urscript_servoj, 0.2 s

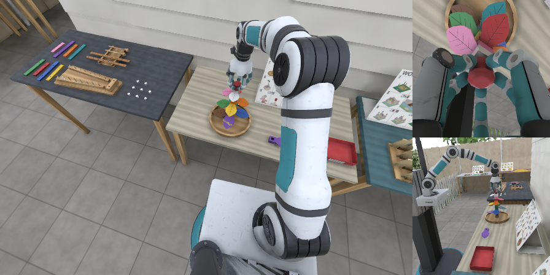R joints -18 40 77 0 63 131, 664 198 1032, 0 0 -100, -39 -92 1, 33, tips 0 -24 146, 23 -7 146, 14 20 146, -15 20 147, -23 -8 147. Torso joints 721. Camera 7 203 1649, 47 11 -88, 23 -97 0
servoj([-0.3161, 0.6943, 1.3484, -0.0030, 1.1008, 2.2859])
rq_move(202)
set_thumb([0.000, -0.024, 0.146])
set_index([0.023, -0.007, 0.146])
set_middle([0.014, 0.020, 0.146])
set_ring([-0.015, 0.020, 0.147])
set_little([-0.023, -0.008, 0.147])
set_torso([0.721])

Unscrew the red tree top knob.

servoj([-0.3132, 0.6948, 1.3457, 0.0041, 1.1033, 1.8175])
rq_move(227)
set_thumb([0.000, -0.012, 0.140])
set_index([0.006, -0.002, 0.137])
set_middle([0.004, 0.005, 0.137])
set_ring([-0.004, 0.006, 0.138])
set_little([-0.006, -0.002, 0.138])
